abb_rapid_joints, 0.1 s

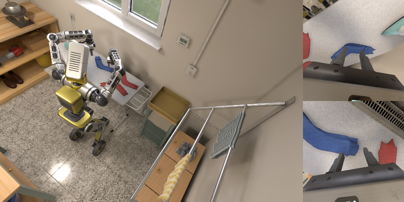R joints 108 -3 -111 54 -60 81 14, 524 38 933, -2 6 -100, 60 -80 -6, 59. L joints -40 140 53 91 126 -90 -3, 449 234 1063, 1 0 -100, 67 74 1, 40. Torso joints 328. Base. Camera -514 -780 2195, 58 16 -80, 48 -86 18
T_ROB_R: MoveAbsJ [107.6,-2.8,-111.3,53.7,-59.6,81.4,14.4], vmax, fine, tool0;
T_ROB_R: g_MoveTo 58.8;
T_ROB_L: MoveAbsJ [-39.9,140.2,53.5,90.6,125.8,-90.2,-3.3], vmax, fine, tool0;
T_ROB_L: g_MoveTo 40.0;
Set_torso [328.3];
Set_base [0.0,0.0,0.0];

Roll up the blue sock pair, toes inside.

T_ROB_R: MoveAbsJ [107.4,-2.7,-112.3,54.2,-59.2,80.1,22.8], vmax, fine, tool0;
T_ROB_R: g_MoveTo 61.8;
Set_base [0.1,0.0,0.0];
